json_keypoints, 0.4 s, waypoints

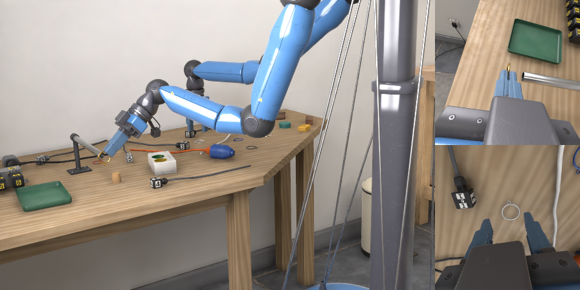R 663 -203 54, 0 0 -100, -100 0 0, 54. L 602 386 132, 37 64 -67, 86 -50 0, 2. Base. Camera -458 1621 573, 48 -84 -27, -87 -48 -5
{"right": {"points": [663.8, -202.4, 174.3, 700.3, -202.9, 54.1, 626.3, -202.9, 54.4]}, "left": {"points": [556.7, 309.1, 212.5, 611.2, 380.4, 132.2, 592.0, 391.7, 132.2]}, "base": [0.0, 0.0, 0.000]}

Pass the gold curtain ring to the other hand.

{"right": {"points": [663.6, -202.2, 174.4, 700.2, -202.6, 54.3, 626.3, -202.6, 54.5]}, "left": {"points": [624.2, 271.3, 212.0, 677.8, 343.1, 131.5, 660.5, 353.2, 131.5]}}
